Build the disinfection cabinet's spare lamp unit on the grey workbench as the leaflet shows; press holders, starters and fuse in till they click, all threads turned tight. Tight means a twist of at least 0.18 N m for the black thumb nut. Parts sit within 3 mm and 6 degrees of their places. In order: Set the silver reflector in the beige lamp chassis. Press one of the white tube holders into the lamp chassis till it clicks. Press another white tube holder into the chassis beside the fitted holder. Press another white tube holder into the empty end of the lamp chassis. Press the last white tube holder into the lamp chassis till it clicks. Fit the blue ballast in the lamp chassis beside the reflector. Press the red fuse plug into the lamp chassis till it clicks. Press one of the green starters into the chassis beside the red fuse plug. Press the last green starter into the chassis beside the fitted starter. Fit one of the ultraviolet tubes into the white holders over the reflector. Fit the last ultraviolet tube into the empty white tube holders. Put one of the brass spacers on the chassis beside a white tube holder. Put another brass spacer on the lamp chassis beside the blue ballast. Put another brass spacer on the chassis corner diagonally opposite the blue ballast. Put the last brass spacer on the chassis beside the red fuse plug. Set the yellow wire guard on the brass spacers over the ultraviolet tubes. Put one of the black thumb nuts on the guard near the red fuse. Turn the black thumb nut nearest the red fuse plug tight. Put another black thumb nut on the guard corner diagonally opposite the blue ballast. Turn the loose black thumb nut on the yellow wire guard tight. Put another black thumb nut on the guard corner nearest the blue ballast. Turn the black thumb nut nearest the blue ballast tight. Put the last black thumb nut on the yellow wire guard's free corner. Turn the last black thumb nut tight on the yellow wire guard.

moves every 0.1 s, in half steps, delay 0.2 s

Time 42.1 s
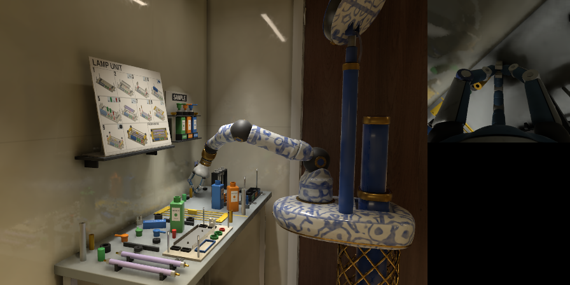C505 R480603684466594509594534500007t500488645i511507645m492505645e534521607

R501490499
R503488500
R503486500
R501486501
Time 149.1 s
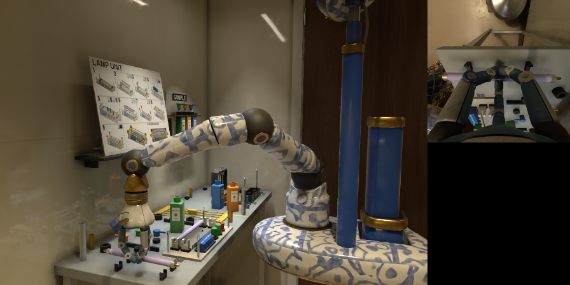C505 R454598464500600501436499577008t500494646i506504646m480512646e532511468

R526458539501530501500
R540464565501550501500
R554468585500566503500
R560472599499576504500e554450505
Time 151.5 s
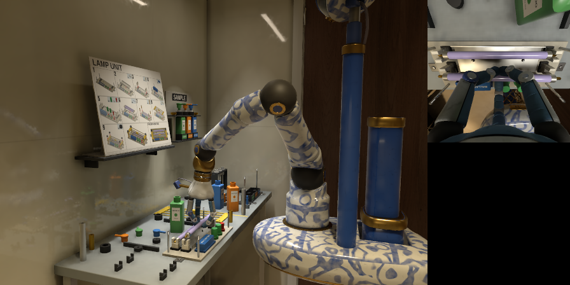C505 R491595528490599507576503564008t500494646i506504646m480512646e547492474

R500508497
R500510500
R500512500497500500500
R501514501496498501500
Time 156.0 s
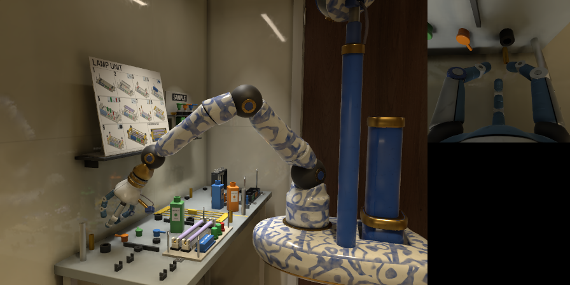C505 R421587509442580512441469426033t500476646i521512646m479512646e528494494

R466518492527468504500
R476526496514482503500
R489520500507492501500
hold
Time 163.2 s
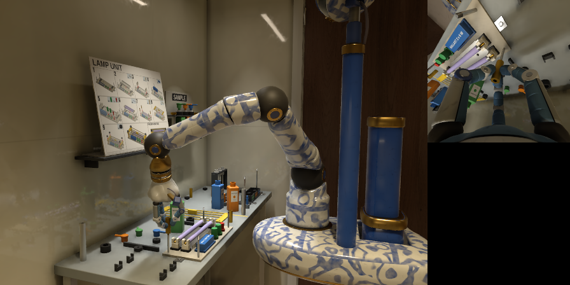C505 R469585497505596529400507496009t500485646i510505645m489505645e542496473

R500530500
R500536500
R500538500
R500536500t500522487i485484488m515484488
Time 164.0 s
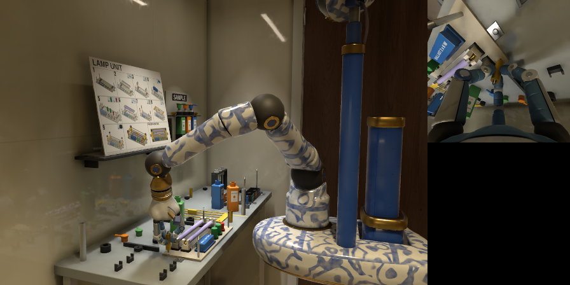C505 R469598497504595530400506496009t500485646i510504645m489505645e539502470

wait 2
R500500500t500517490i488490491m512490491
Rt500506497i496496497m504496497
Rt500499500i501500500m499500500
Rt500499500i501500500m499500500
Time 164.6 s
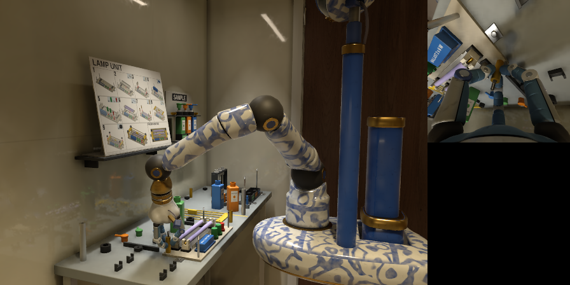C505 R469600497504595530400506496011t500484646i510505645m489506645e538503470

Rt500498500i502500500m499500500
Rt500498500i502501500m498501500
Rt500495500i506503500m495503500
Rt500495500i507505501m494504501
Rt500497500
hold
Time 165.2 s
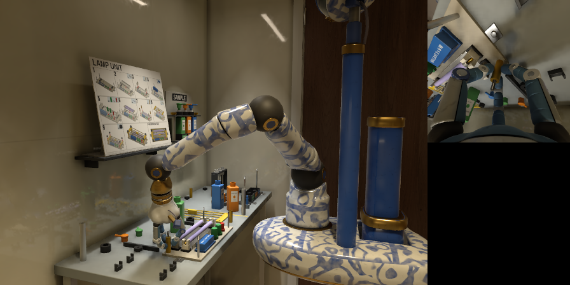C505 R469600497504595530400506496017t500481646i513506645m486507645e538503470

hold
R500496500
R500492500
R501484501i501501500m499501500e507496499
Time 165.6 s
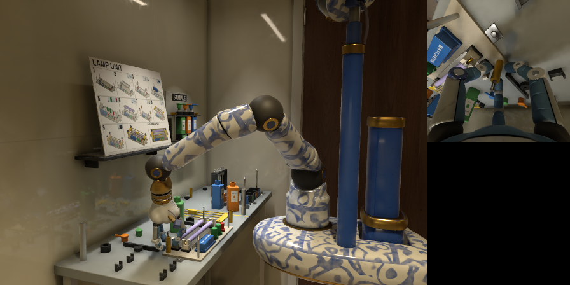C505 R469600497504595530400506496027t500477646i519510646m481510646e538503470

R501474501e511490500
R501456499496498501500e516476510
R506442503490494501500
R523438525483490503500
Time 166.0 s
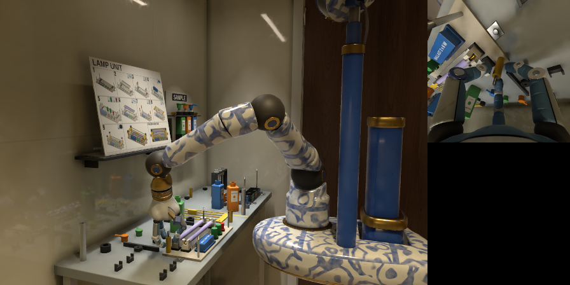C505 R469597497504595530400506496029t500477646i519511646m481511646e539501470

R540444551476486504500
R553458578479488502500
R558476597487492499500e534442571
R561488603494496497500e529456562
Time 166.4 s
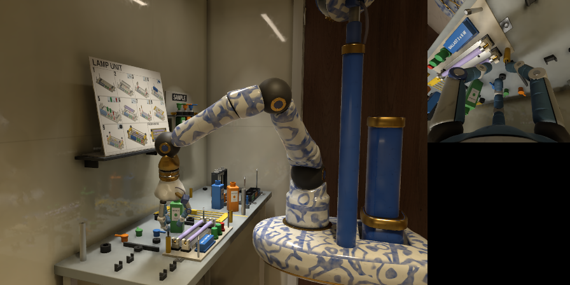C505 R473585502500598519401502489029t500477646i520511646m480511646e546488480

R563494604496498496500e524464561
R564498606496500496500e520470559
R564504606497500497500e517474556
R563506604497500497500e516478555
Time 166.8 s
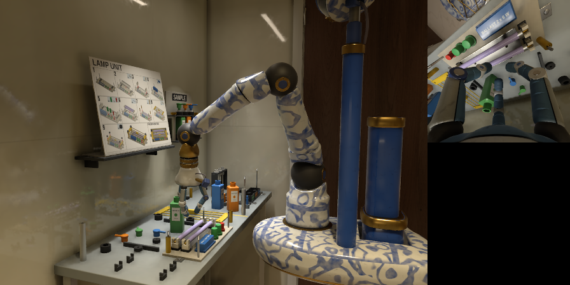C505 R486582522500599511401502485029t500477646i520511646m480511646e553477495

R564508606497498497500e513484555
R566512604496498499500e507488552
R566514604497500500500e502490549
R564516600496500501500e493496544
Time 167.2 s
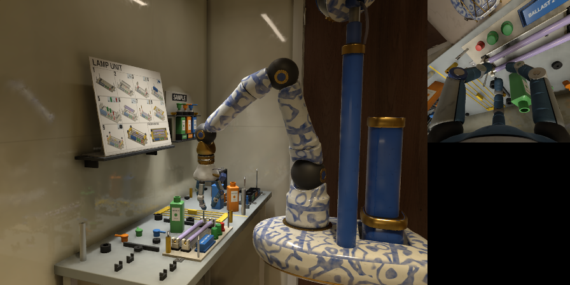C505 R500583544502600507401503484029t500477646i520511646m480511646e557472507

R561520597496500501500
R556522589497500500500
R548524573497500500500
R531530548
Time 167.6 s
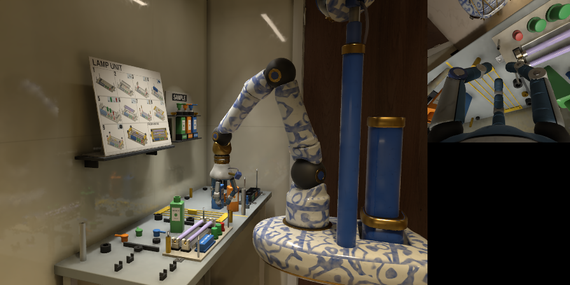C505 R514586565500600503401501483029t500477646i520511646m480511646e556471518

R517532525
R506522511
R501508504
R500500500500500500500
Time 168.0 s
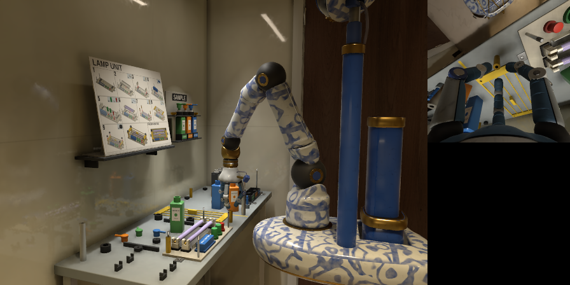C505 R521593576500600501401501483029t500477646i520511646m480511646e550473524

hold
R500502500
R500510500
R500522500
R500526500
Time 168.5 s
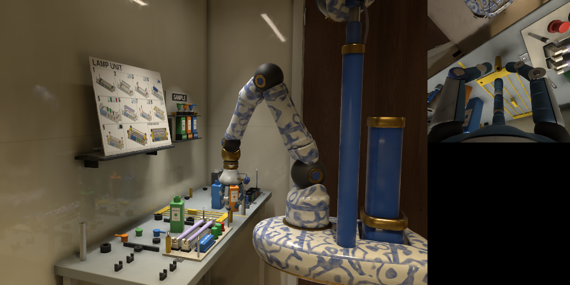C505 R521594576501600501401501483029t500477646i520511646m480511646e548474524

R501526501
R500522500
R500518500
R500510500
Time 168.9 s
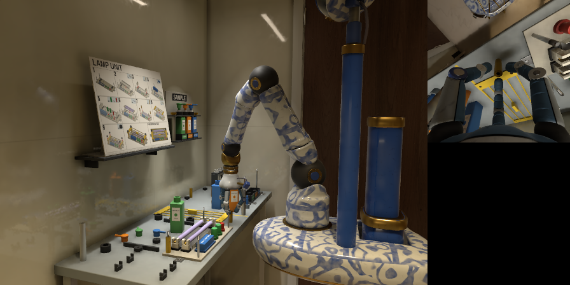C505 R522599576501600501401501483029t500477646i520511646m480511646e544476526

hold
hold
hold
Rt500504500i496498500m504498500
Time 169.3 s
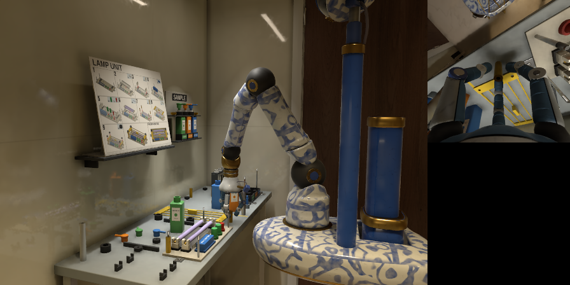C505 R522601576501600501401501483029t500477646i520511646m480511646e542477527

hold
Rt500504500i496498500
Rt500504500i496498500m504498500
Rt500504500i496498500m504498500
Rt500504500i496498500
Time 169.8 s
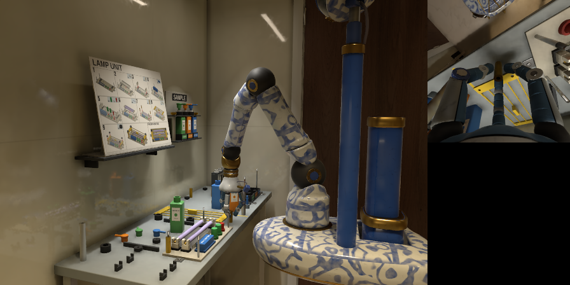C505 R522601576501600501401501483021t500482646i516509646m484509646e542477527

Rt500504500i496497500m504498500
Rt500504500i496497500m504498500
Rt500501500i499499500m501499500
Rt500507496i490494494m510494494
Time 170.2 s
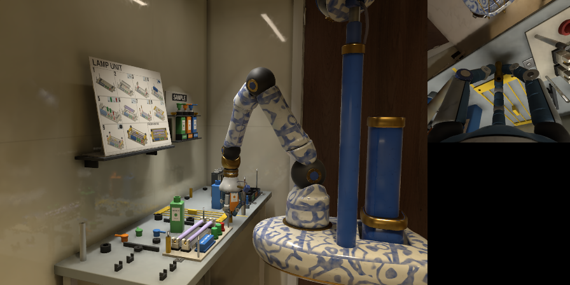C505 R522601576501600501401501483013t500486647i512507647m487508647e542477527

Rt500515491i480489486m519489486
Rt500521488i474486481m525485481
Rt500519489i475487482
R500496500i476488483
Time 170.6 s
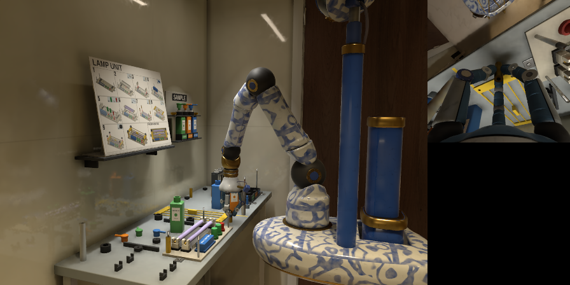C505 R522601576501600501401501483009t500487646i511506646m489507646e542477527

R500492500
R500488500
R500486500
R500486500
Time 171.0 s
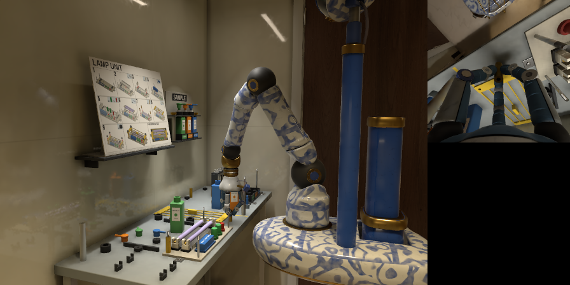C505 R522600576501600501401501483009t500488646i510505645m489507646e543477526

R500488500
hold
hold
hold
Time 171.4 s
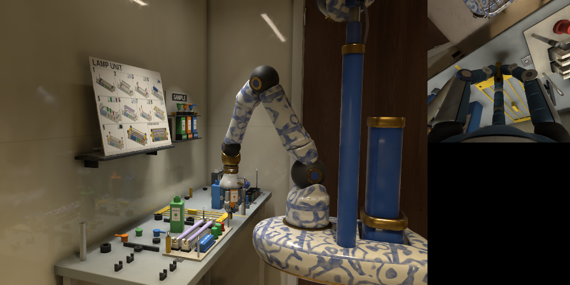C505 R521598576501600501401501483009t500488646i510505645m489507646e545475526

R499480496
R497460486
R489448463500498500500e551478471
R481446442i476489483e565476471
R473444422500496500500e586474484
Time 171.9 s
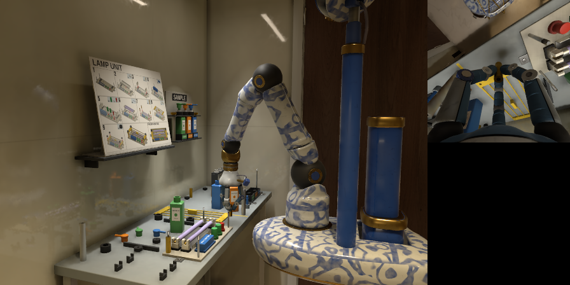C505 R521594575501600501401501483009t500488646i510505645m489507646e549473524

R473442408500494500500
R470448400499494499500
R468456395497494500500
R466464390499494501500
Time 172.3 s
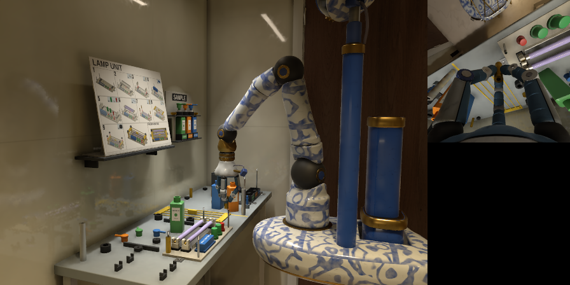C505 R516582560500600502402500480009t500488646i510505645m489507646e567468522

R466472387499494501500
R464484383499492501500
R464494383499492501500i476490483m524484482
R464500383499494501500
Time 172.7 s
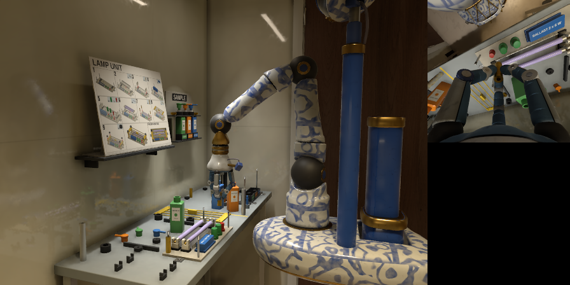C505 R509574537500600502403500476009t500488646i510505645m489507646e577467529

R463506381497494500500
R464508383497494500500
R464510388497494500500e467518417
R470514403497494500500
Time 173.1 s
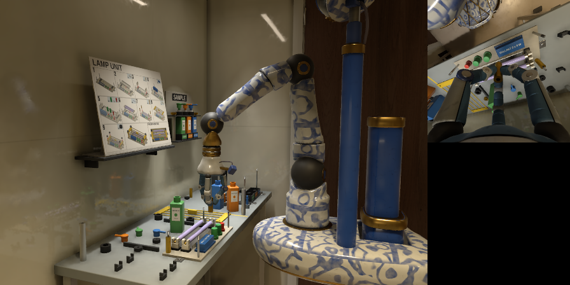C505 R501574513499600502404500471009t500488646i510506645m488506646e571468517

R474522418
R483530446497496500500
R491536472
R496526490
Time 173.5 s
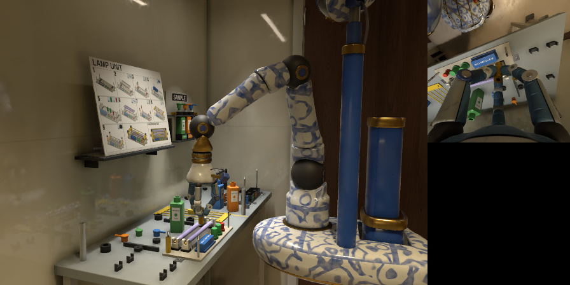C505 R495577493499600502405500467009t500488646i510506645m488506646e564472502

hold
Ri477490485m525486482
hold
R500500500
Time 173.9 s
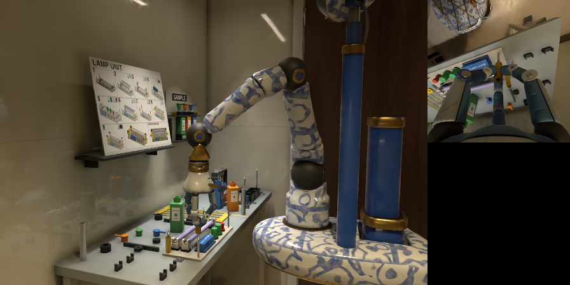C505 R493582489499600501406500466009t500488646i510506645m488506646e561474497

R500504500503500500500
R499506499507500499500
R500508497
R501508499
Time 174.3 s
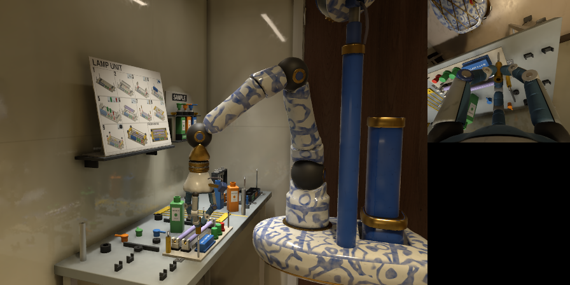C505 R493582489499600501406500466009t500488645i510506645m488506646e561474497

R501508501
R500510500
hold
hold
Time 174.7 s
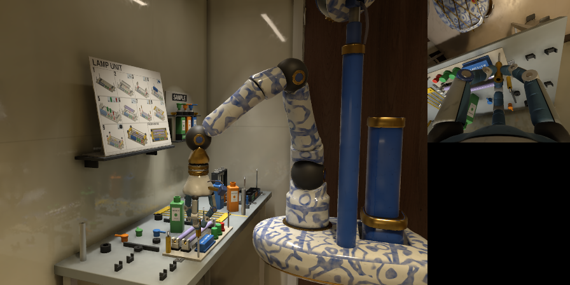C505 R493584489500600504406501466009t500488645i510506645m488506646e560475495

hold
hold
R499508501
R500518503
R500526500
